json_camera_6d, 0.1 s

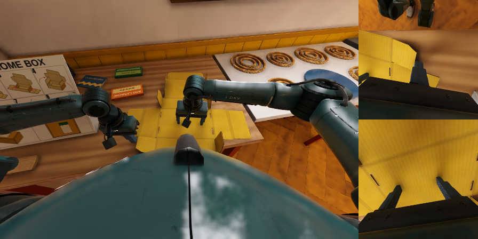R 48 10 575, 1 50 86, -100 -5 4, 90. L -180 78 505, 17 59 79, -98 7 16, 0. Base. Head 3 55. Camera 490, 0 -58 -81
{"right": {"position": [0.048, 0.010, 0.575], "rotation": [-0.062, 0.863, -0.501, -0.998, -0.051, 0.036], "gripper": 0.090}, "left": {"position": [-0.180, 0.078, 0.505], "rotation": [-0.043, 0.808, -0.588, -0.985, 0.066, 0.162], "gripper": 0.000}, "base": [0.000, 0.000, 0.000], "head": [0.051, 0.953]}

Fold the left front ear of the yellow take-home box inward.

{"right": {"position": [0.052, 0.015, 0.584], "rotation": [-0.038, 0.864, -0.502, -0.999, -0.031, 0.022], "gripper": 0.090}, "left": {"position": [-0.183, 0.090, 0.516], "rotation": [-0.024, 0.815, -0.579, -0.993, 0.046, 0.105], "gripper": 0.000}, "base": [0.000, 0.000, 0.000], "head": [0.051, 0.952]}
